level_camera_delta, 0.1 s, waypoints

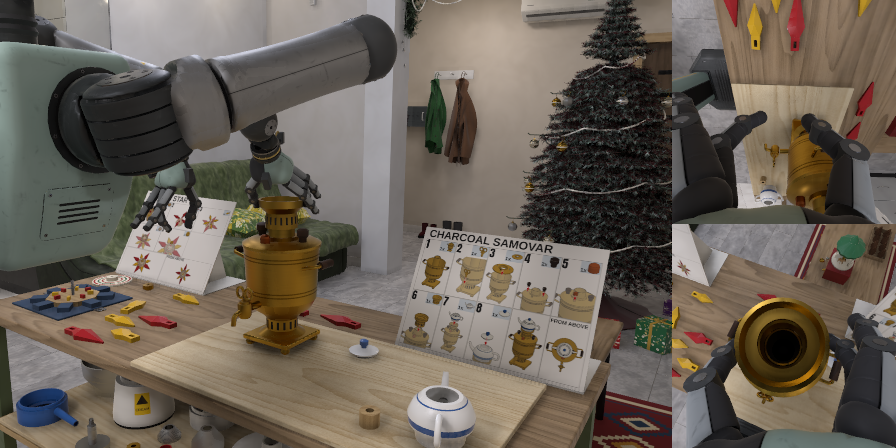R -119 193 1282, 14 76 63, 99 -5 -15, 94, tips 0 -58 145, 23 77 145, 0 53 147, -23 78 145. L -366 256 1332, 0 100 -1, 60 0 80, 40, tips 0 30 145, 23 -100 131, 0 -28 146, -23 -100 131. Base. Camera 536, 0 19 98, 100 -1 0

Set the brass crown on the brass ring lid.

R500517500500500500485t500516501i500501500m500475499r500500500 L500500500500500499499t500500501i500498498m500500500r500498498 B500500500
